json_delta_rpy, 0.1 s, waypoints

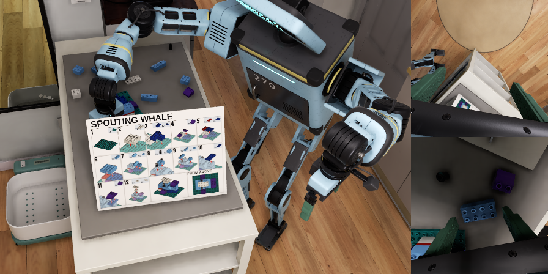R 587 -367 65, -2 -1 -100, 100 -9 -1, 75. L 583 395 381, 0 0 -100, 100 -10 0, 110. Base. Camera 1285 542 1296, -55 -39 -74, -63 77 6

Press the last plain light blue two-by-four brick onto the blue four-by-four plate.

{"right": {"position": {"x": -0.3, "y": -0.3, "z": -4.5}, "rotation": {"roll": -0.1, "pitch": -0.4, "yaw": -0.6}}, "left": {"position": {"x": 0.2, "y": 0.5, "z": -0.1}, "rotation": {"roll": -0.4, "pitch": 0.2, "yaw": 0.0}}, "base": {"forward": -0.1, "left": -0.3, "turn_left": 0.0}}
